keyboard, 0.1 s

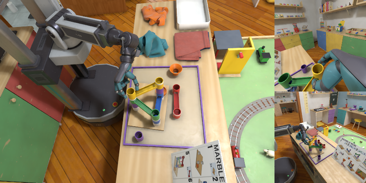R -131 707 397, 36 74 -56, -85 1 -53, 51, tips 15 14 122, 23 79 123, 6 81 123, -8 30 75, -18 31 66. Base. Camera 1662, -12 87 49, 99 14 0

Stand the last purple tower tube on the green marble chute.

> x1 ring -1 1 0 little -1 1 2
